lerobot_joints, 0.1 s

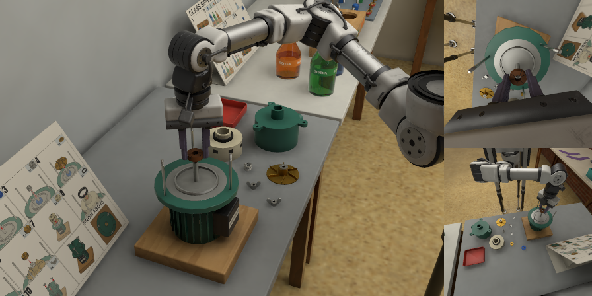R joints 39 108 -80 106 -70 94 -51, 684 141 246, 1 0 -100, 86 51 1, 33. Torso joints 591. Base. Camera 296 899 845, 33 -75 -57, -92 -39 -1
{"j1.pos": 38.6, "j2.pos": 108.5, "j3.pos": -79.9, "j4.pos": 106.0, "j5.pos": -69.9, "j6.pos": 93.7, "j7.pos": -51.1, "grip.pos": 30, "t1.pos": 590.8, "forward.pos": 0.0, "left.pos": 0.0, "turn_left.pos": 0.0}

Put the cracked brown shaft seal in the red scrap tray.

{"j1.pos": 40.3, "j2.pos": 110.7, "j3.pos": -76.4, "j4.pos": 102.7, "j5.pos": -66.9, "j6.pos": 97.6, "j7.pos": -54.3, "grip.pos": 0, "t1.pos": 590.6, "forward.pos": 0.0, "left.pos": 0.0, "turn_left.pos": 0.0}
